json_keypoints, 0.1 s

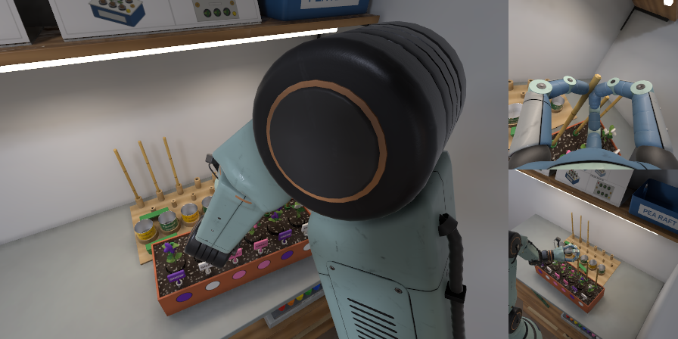R 493 -51 1192, 75 -66 -4, -66 -75 -3, 6, tips 0 -16 132, 9 6 130, -4 5 132. Base. Camera 44 169 1574, 68 -37 -63, -48 -88 0
{"arm": {"points": [403.1, 28.2, 1196.6, 501.9, -40.9, 1192.0, 484.8, -60.5, 1191.1], "thumb": [0.0, -15.6, 131.9], "index": [9.1, 5.5, 130.3], "middle": [-4.5, 5.1, 132.1]}, "base": [0.0, 0.0, 0.000]}

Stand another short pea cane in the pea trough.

{"arm": {"points": [403.1, 28.2, 1170.7, 500.0, -43.1, 1165.9, 486.8, -58.2, 1165.2], "thumb": [0.0, -9.6, 128.9], "index": [7.3, 1.8, 128.3], "middle": [-2.5, -1.9, 128.1]}}
